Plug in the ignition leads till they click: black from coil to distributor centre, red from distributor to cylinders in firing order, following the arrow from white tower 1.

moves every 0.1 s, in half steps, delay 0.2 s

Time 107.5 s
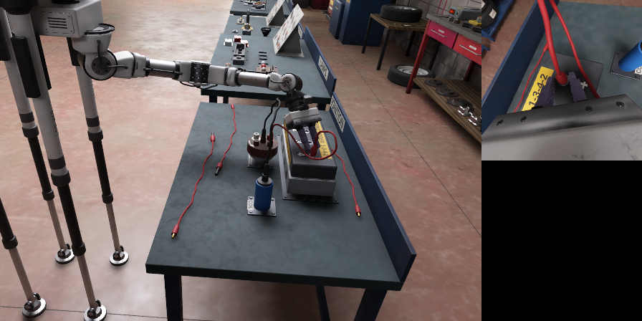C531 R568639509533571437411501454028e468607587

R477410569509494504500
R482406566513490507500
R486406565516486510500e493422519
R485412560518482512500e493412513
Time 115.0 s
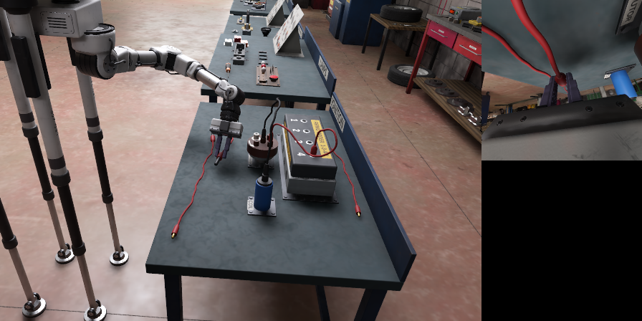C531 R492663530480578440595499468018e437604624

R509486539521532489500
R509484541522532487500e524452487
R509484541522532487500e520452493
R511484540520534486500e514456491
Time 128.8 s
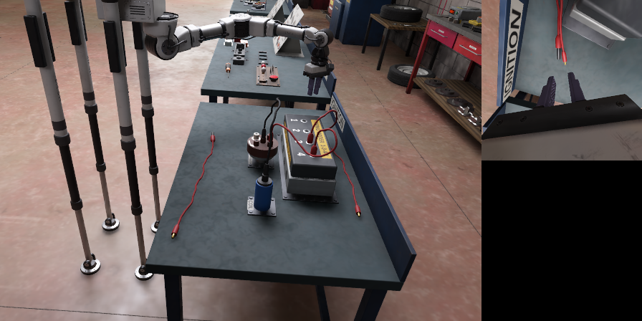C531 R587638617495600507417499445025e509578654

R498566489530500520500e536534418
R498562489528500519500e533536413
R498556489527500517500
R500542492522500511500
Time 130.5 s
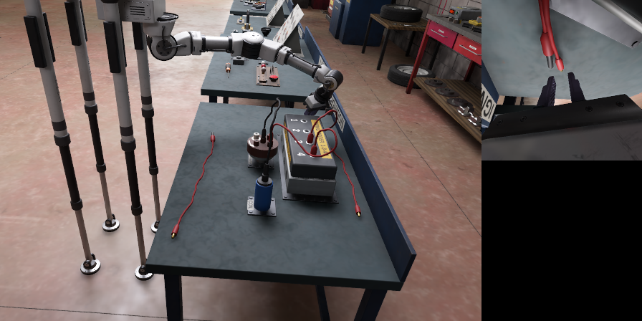C531 R584664617477589539415500448025e519590631

R489536512500502500500e495508513
R491528502
R494516492
R496510483
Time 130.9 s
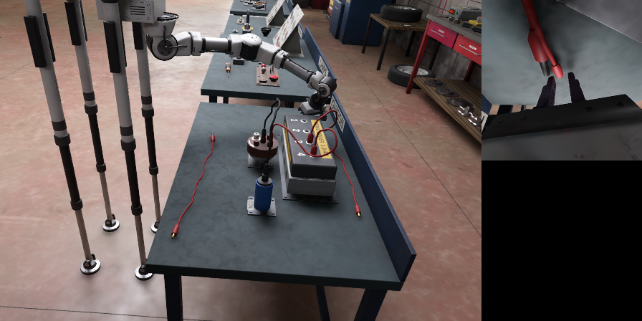C531 R581672620478590539413500450025e517594637

R501502478
R504502476
R505500481
hold
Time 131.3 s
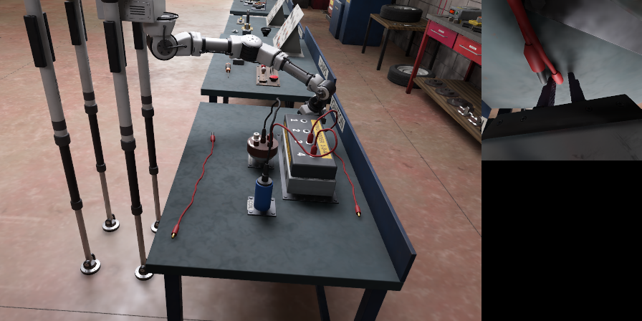C531 R581673617478590539413500450025e517595635

hold
R500500500
hold
hold
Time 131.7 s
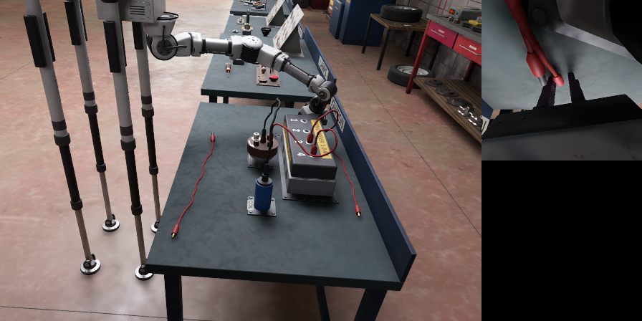C531 R581674615478590539413500450025e518595633

hold
hold
R502500500
R506500501500500500475
R506500499
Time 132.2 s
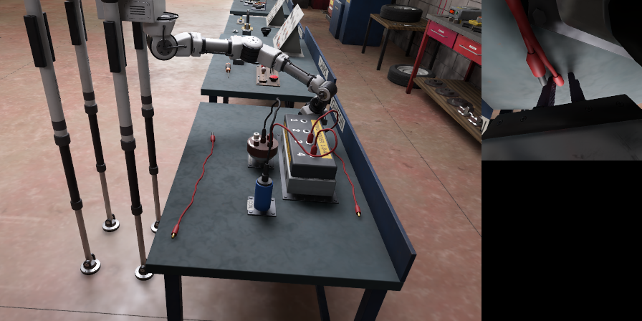C531 R581674615478590539413500450025e518595633

R505500497
hold
hold
hold
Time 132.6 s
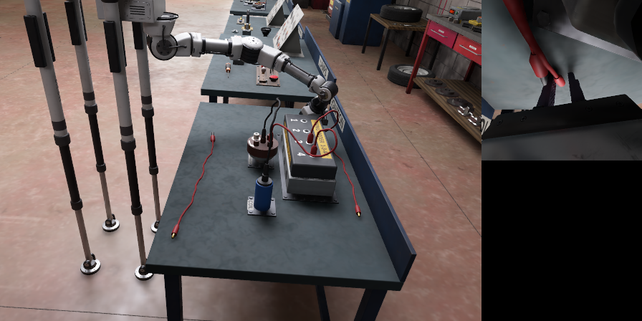C531 R582674615478590539413500450025e518596632

hold
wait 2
R498478500
R496452501499496498500
R486434509493488494500e490454549
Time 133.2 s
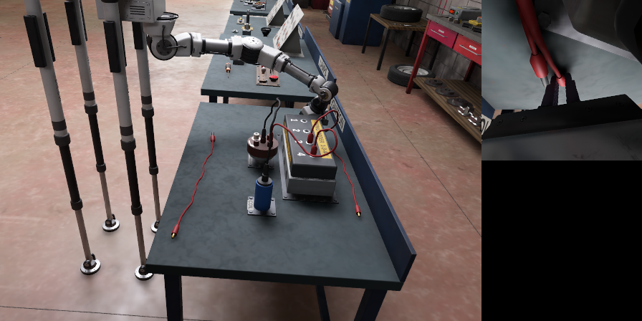C531 R582674614478590539413500450014e518596631

R472432516485478492500e478448573
R462436520482472489500e468456589
R458442521480468487500
R458448521481468485500
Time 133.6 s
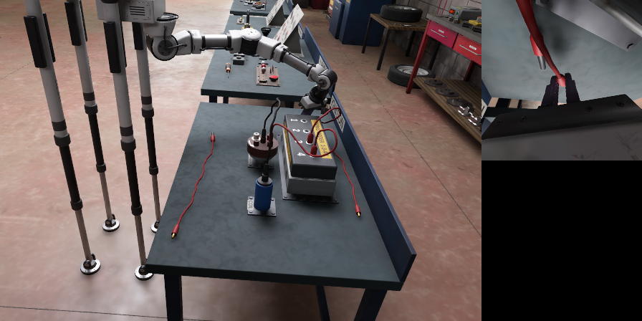C531 R579662616479592533418501443014e516588641

R457448516481466485500
R455450508483466484500
R453454499486468482500e444472571
R449458488486468480500e443474564
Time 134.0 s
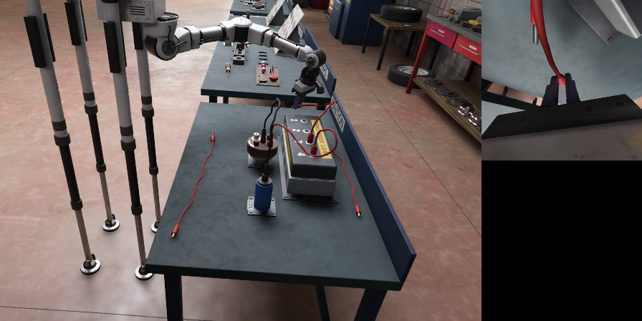C531 R570651620484597516433501426014e506581660

R444462474486468480500e445478557
R441468461486468480500e449480547
R438472450489468479500
R433476437491468479500
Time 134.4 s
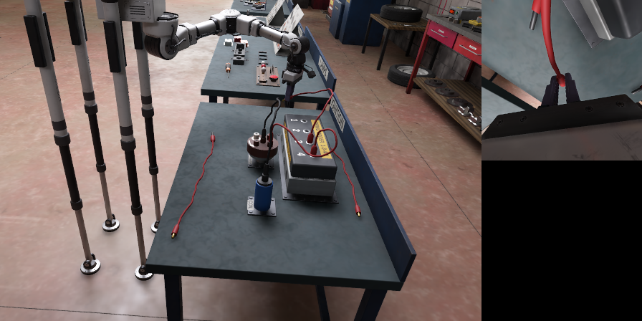C531 R560642617496600503452501412014e494576674

R430480425491470477500
R430484415492472475500e492474500
R433488410492474473500
R438490407494478474500
